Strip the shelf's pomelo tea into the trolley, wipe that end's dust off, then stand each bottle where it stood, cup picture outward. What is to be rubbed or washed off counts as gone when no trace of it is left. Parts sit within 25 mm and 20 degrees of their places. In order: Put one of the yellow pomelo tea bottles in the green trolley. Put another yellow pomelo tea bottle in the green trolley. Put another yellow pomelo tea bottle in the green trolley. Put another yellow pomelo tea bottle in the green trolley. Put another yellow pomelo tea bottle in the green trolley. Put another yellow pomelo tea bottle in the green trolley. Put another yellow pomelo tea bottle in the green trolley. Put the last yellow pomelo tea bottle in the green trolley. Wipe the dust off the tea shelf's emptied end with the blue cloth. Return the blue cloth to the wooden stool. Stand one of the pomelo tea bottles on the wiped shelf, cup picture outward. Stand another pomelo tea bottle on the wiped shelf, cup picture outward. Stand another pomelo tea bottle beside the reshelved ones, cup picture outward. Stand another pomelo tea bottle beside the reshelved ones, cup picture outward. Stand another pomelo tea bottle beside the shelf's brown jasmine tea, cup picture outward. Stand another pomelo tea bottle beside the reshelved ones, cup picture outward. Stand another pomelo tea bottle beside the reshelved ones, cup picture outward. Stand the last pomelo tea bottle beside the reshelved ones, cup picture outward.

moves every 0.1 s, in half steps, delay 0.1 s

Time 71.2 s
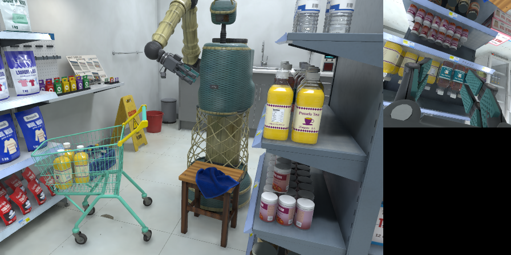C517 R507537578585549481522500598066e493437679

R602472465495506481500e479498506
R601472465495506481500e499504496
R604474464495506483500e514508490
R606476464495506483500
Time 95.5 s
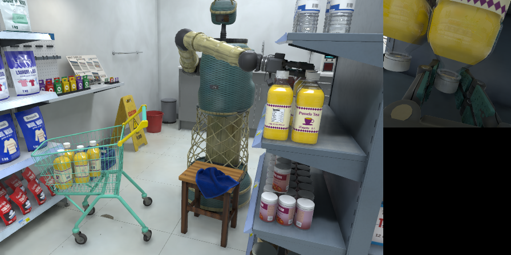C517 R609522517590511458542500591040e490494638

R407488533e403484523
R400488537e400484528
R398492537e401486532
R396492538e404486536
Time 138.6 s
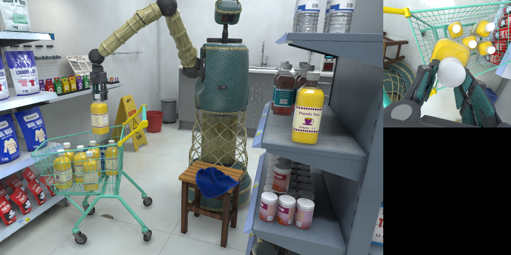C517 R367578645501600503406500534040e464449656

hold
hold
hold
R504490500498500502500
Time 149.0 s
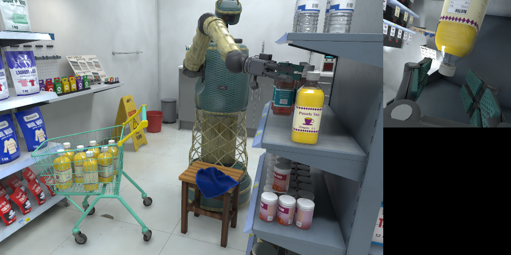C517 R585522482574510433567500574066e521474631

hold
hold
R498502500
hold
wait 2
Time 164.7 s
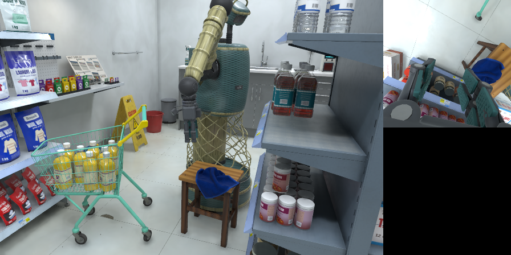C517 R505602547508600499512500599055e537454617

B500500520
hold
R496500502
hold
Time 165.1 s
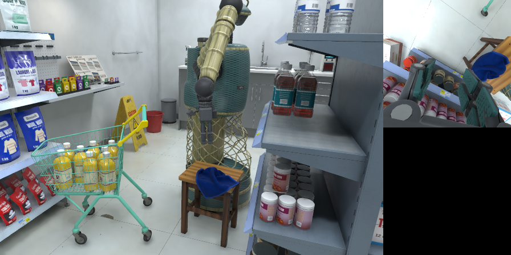C517 R519602544508600499506500600055e546453616

hold
hold
R504502511
R506506524500498500500
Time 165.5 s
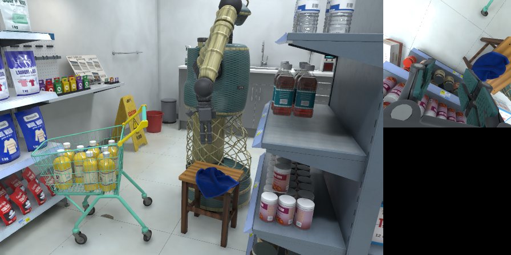C517 R518602544509600499506500600055e546453616

R513512543501496498500
R519516564500494497500
R525522582500492497500e475472521
R528526594500490497500e469472521
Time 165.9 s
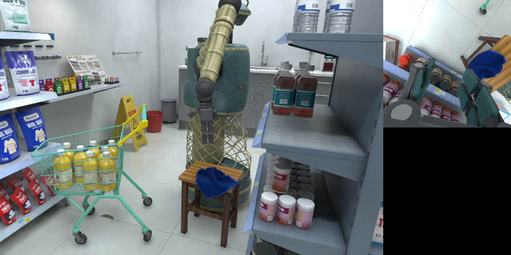C517 R521606555510600500502500600055e543449619

R531528597500490497500e468474520
R532528598501490496500e463478516
R531528600501490496500e457482511
R529528598503490497500e451486505
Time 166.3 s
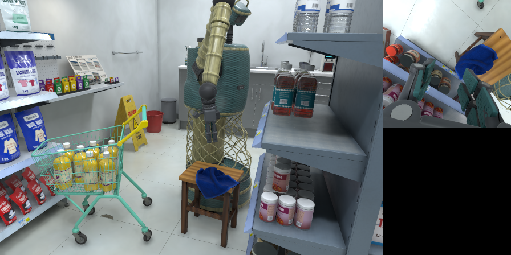C517 R528612576512599500495501600055e534444623

R529528598503490497500
R529528598501490496500
R531534597501492496500
R529542593501492496500
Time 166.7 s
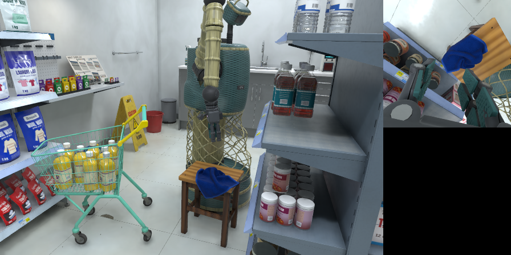C517 R534619598515599501487501599055e520444621

R524560580503492497500
R520576567501494498500
R515588547501496498500e406612423
R510594532500496497500e419622426
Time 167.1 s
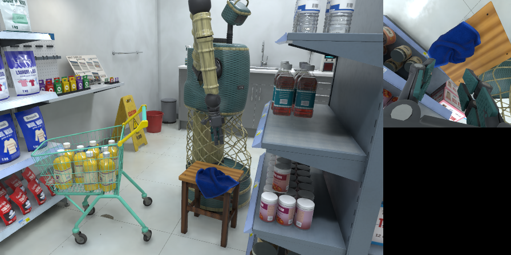C517 R539633614516599503482500598055e500462607

R504588517e440616438
R500576506e452598454
R499552502e462570473
R499532502e468544486
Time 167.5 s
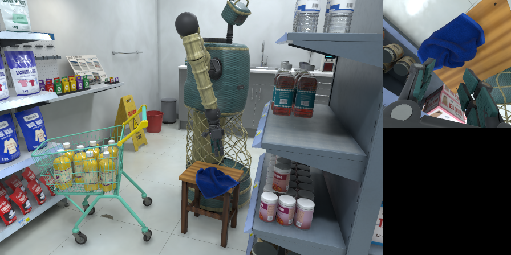C517 R540650617517599503481500598055e492480598

R500512500e481520494
Re493506499
R503500500
hold
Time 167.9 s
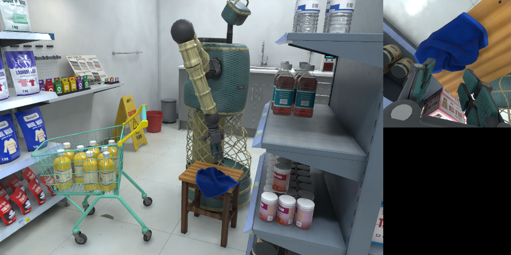C517 R540654617517599503481500598055e488486596

R500500500500500500540
R500508500500500500540
R502518501500500500540
R502538501500500500534
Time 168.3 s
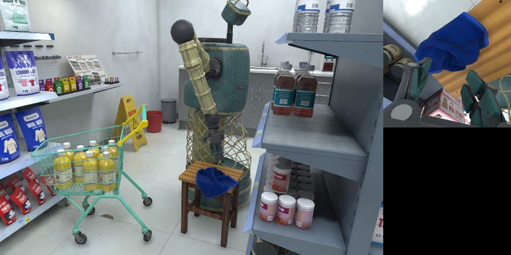C517 R540655617517598503481500598090e487489595

R500556500
R500570500e463590479
R499576502e457598482
R497572500e466592487
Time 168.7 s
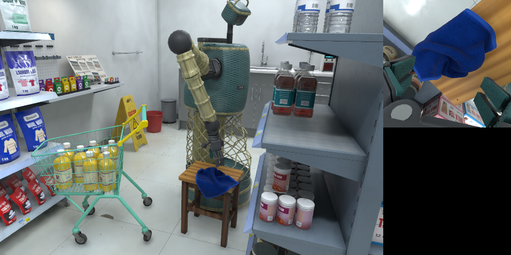C517 R540666617517599503481500598112e484501591

R500566500
R502556501
R500546500
R500534500
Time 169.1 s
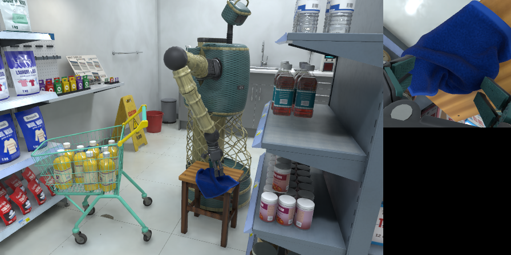C517 R540681617517599503481500598112e480519588

R499524502
hold
R500502500
hold
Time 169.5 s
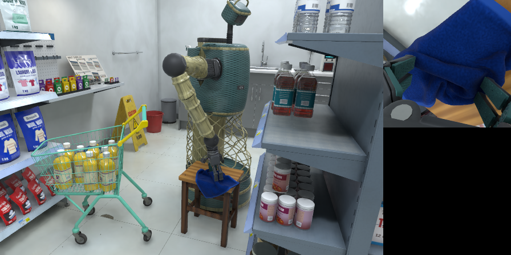C517 R540687617517599503481500598112e479525588

hold
hold
hold
hold
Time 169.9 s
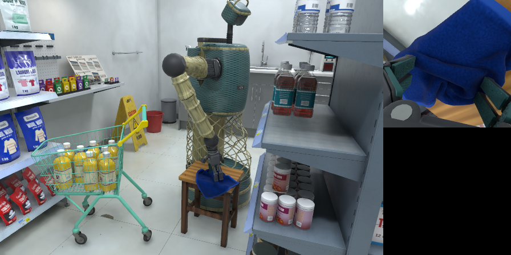C517 R540687617517598503481500598112e478525588

hold
R500500500500500500490
R500500500500500500490
R500498500500500500490e496502502
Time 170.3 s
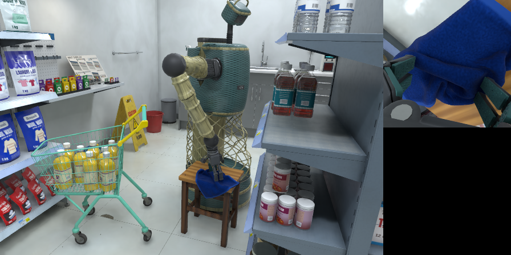C517 R540687617517598503481500598105e478525588

R500498500500500500490e493500502
R500500500500500500490e496504502
R502500501500500500490e500502500
R502498501500500500490
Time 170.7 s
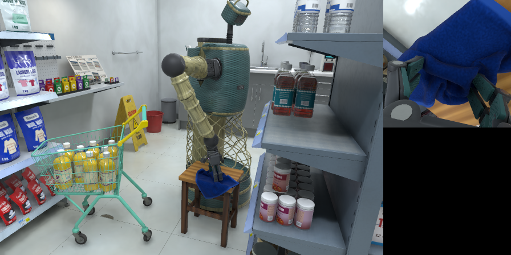C517 R540687617517598503481500598090e477525588

R500500500500500500490
R500500500500500500490
R500500500500500500490
R500500500500500500490
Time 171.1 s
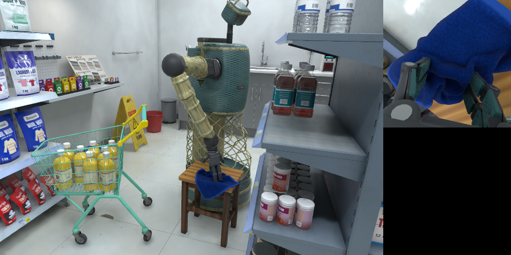C517 R540687617517598503481500598068e478525588

R500500500500500500490
R500500500500500500490
R502502501499500502490
R502502501499500502490
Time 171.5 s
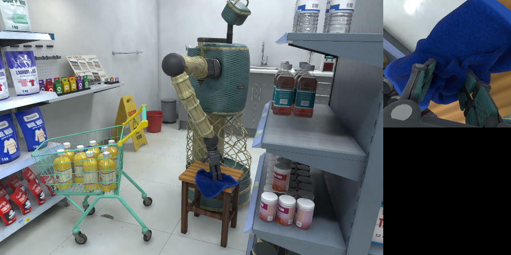C517 R540686617517598504481500598051e478525588

R500502500500500500490
R500502500500502500490
R500502500500502500490
R500502500500500500490
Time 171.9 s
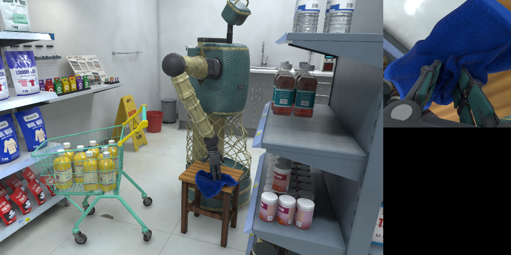C517 R540686617517599503481500598032e478525588

R500502500500500500490
R500502500500500500490
R502502501500500500491
R502502501500500500491
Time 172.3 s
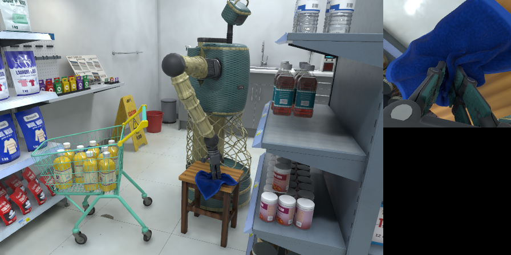C517 R540686617517599503481500598015e478525588

R500502500500500500493
R500502500500500500493
R502502501500500500493e490506502
Re483508504
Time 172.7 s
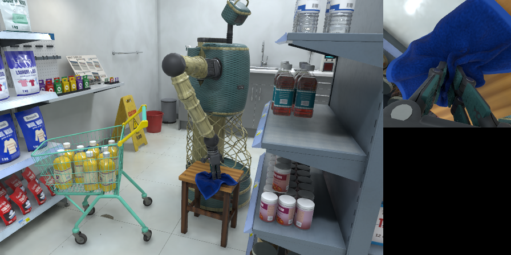C517 R540687617517599503481500598014e478525588

hold
hold
hold
hold
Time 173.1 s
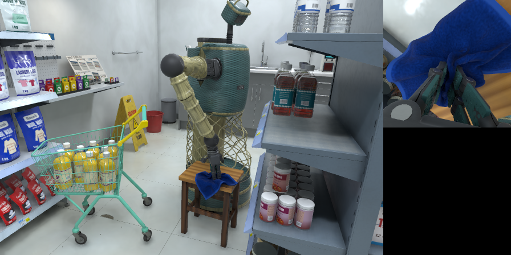C517 R540687617517599503481500598014e476525588

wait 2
R500500500
hold
R500494500
R500484500
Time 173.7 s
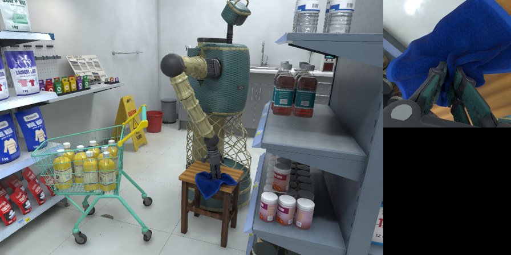C517 R540686617517599503481500598014e476525588

R502460501
R502434501
R502416501e485422521
R500406500e464420533
